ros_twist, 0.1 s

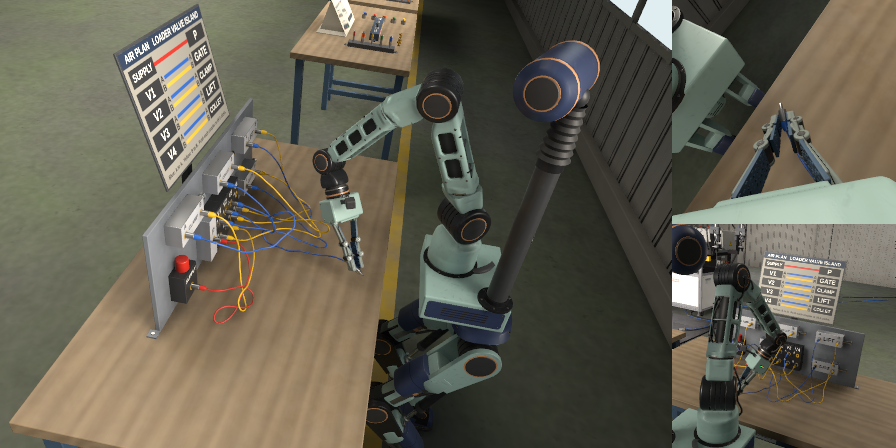R 289 77 62, -40 40 -83, 71 71 0, 12. Base. Camera 275 1144 955, 6 -81 -59, -98 -15 11

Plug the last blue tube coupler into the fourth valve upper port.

twist: {linear: {x: 0.046, y: -0.095, z: 0.148}, angular: {x: 0.04, y: 0.02, z: -1.10}}
gripper: {position: 0.000}
cmd_vel: {linear: {x: 0.000, y: 0.000}, angular: {z: 0.00}}
